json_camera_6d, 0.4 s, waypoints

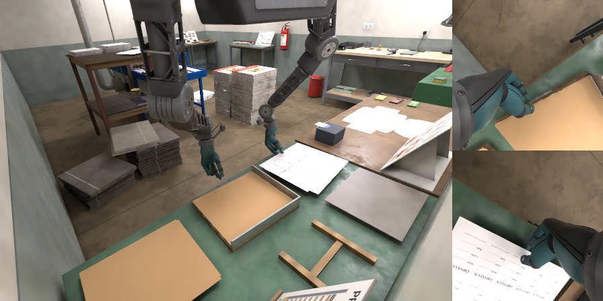R 268 11 1147, 56 79 -25, -26 46 85, 6, tips 15 32 124, 16 62 126, 6 44 74, -10 40 66. L -24 105 971, 50 81 -30, 35 -51 -79, 4, tips 15 -33 124, 16 -61 125, 7 -44 75, -10 -40 66. Base. Camera 1465, -4 -86 -51
{"right": {"position": [0.268, 0.011, 1.147], "rotation": [-0.783, 0.414, -0.463, -0.261, 0.458, 0.850], "gripper": 0.006, "thumb": [0.015, 0.032, 0.124], "index": [0.016, 0.062, 0.126], "middle": [0.006, 0.044, 0.074], "ring": [-0.010, 0.040, 0.066]}, "left": {"position": [-0.024, 0.105, 0.971], "rotation": [0.791, -0.286, 0.540, 0.355, -0.505, -0.787], "gripper": 0.004, "thumb": [0.015, -0.033, 0.124], "index": [0.016, -0.061, 0.125], "middle": [0.007, -0.044, 0.075], "ring": [-0.010, -0.040, 0.066]}, "base": [0.000, 0.000, 0.000]}

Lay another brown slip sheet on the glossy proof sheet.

{"right": {"position": [0.271, 0.010, 1.149], "rotation": [-0.783, 0.416, -0.463, -0.260, 0.458, 0.850], "gripper": 0.006, "thumb": [0.015, 0.031, 0.124], "index": [0.016, 0.062, 0.125], "middle": [0.006, 0.044, 0.074], "ring": [-0.010, 0.040, 0.066]}, "left": {"position": [-0.025, 0.104, 0.972], "rotation": [0.792, -0.285, 0.540, 0.355, -0.505, -0.787], "gripper": 0.005, "thumb": [0.015, -0.034, 0.125], "index": [0.016, -0.061, 0.125], "middle": [0.007, -0.044, 0.075], "ring": [-0.010, -0.040, 0.066]}, "base": [0.000, 0.000, 0.000]}
